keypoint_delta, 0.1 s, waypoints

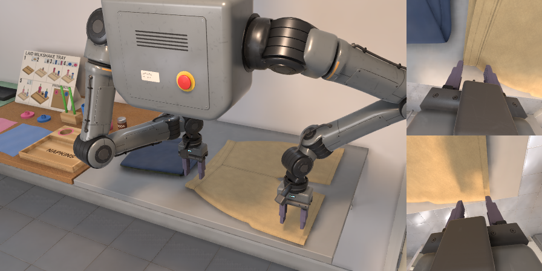R 235 822 988, 0 100 0, 89 0 -46, 51. L -68 823 1274, 0 100 0, 89 0 -46, 50. Base. Camera 887, -2 46 89, 100 4 0

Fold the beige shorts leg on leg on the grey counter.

R500504497501500500501500500 L500504500500500499500500500
